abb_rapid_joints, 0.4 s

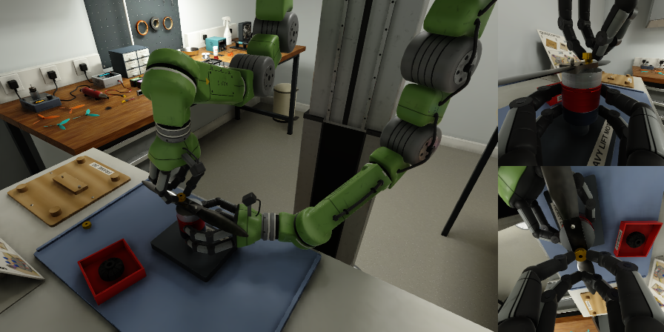R joints -9 -19 70 59 104 152 134, 466 -188 162, -5 -20 -98, 97 -23 0, 13, tips 17 -14 145, 18 14 145, -18 5 145, -18 -4 146. L joints -26 3 -12 78 130 -45 -23, 466 -147 85, 51 -86 0, -86 -51 1, 49, tips 18 32 146, 18 -33 146, -18 -34 146, -18 33 146. Torso joints 834. Base. Camera 784 212 549, -69 -46 -56, -56 83 0
T_ROB_R: MoveAbsJ [-8.5,-18.5,70.4,58.8,104.4,152.3,133.7], vmax, fine, tool0;
T_ROB_R: g_MoveTo 12.7;
T_ROB_R: Set_thumb [17.5,-14.3,145.2];
T_ROB_R: Set_index [18.4,14.4,145.3];
T_ROB_R: Set_middle [-18.4,5.0,145.5];
T_ROB_R: Set_ring [-18.4,-4.3,145.5];
T_ROB_L: MoveAbsJ [-26.3,2.6,-12.1,78.4,130.5,-45.0,-23.2], vmax, fine, tool0;
T_ROB_L: g_MoveTo 49.0;
T_ROB_L: Set_thumb [18.3,32.0,146.1];
T_ROB_L: Set_index [18.4,-33.0,146.0];
T_ROB_L: Set_middle [-18.4,-33.7,146.2];
T_ROB_L: Set_ring [-18.4,32.9,146.1];
Set_torso [833.8];
Set_base [0.0,0.0,0.0];

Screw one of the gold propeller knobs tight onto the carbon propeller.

T_ROB_R: MoveAbsJ [-8.5,-18.9,71.1,58.7,104.5,152.0,131.8], vmax, fine, tool0;
T_ROB_R: g_MoveTo 18.1;
T_ROB_R: Set_thumb [17.4,-16.7,145.5];
T_ROB_R: Set_index [18.4,16.8,145.8];
T_ROB_R: Set_middle [-18.4,8.0,145.7];
T_ROB_R: Set_ring [-18.4,-7.2,145.8];
T_ROB_L: MoveAbsJ [-26.5,2.4,-12.1,78.6,130.9,-44.4,-24.0], vmax, fine, tool0;
T_ROB_L: g_MoveTo 34.4;
T_ROB_L: Set_thumb [18.3,-1.4,132.8];
T_ROB_L: Set_index [18.4,14.5,123.7];
T_ROB_L: Set_middle [-18.4,14.4,123.7];
T_ROB_L: Set_ring [-18.4,-13.5,125.2];
